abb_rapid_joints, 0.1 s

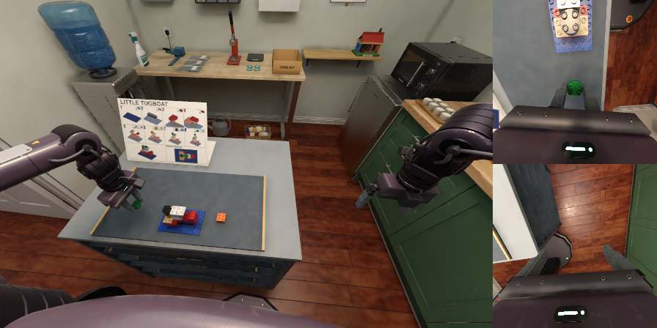R joints -39 125 29 112 -66 19 136, 438 -334 206, 0 0 -100, 0 -100 0, 110. L joints 93 88 -104 107 -79 -4 13, 375 444 116, 0 0 -100, -99 11 0, 30. Torso joints 809. Base. Camera 132 13 669, 66 10 -75, 16 -99 0
T_ROB_R: MoveAbsJ [-38.6,124.9,29.1,112.0,-66.0,19.1,136.0], vmax, fine, tool0;
T_ROB_R: g_MoveTo 110.0;
T_ROB_L: MoveAbsJ [92.6,87.6,-104.1,107.3,-78.6,-3.7,13.1], vmax, fine, tool0;
T_ROB_L: g_MoveTo 30.5;
Set_torso [809.3];
Set_base [0.0,0.0,0.0];

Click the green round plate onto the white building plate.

T_ROB_L: MoveAbsJ [92.2,83.0,-101.6,114.1,-81.2,-3.6,28.1], vmax, fine, tool0;
T_ROB_L: g_MoveTo 0.0;
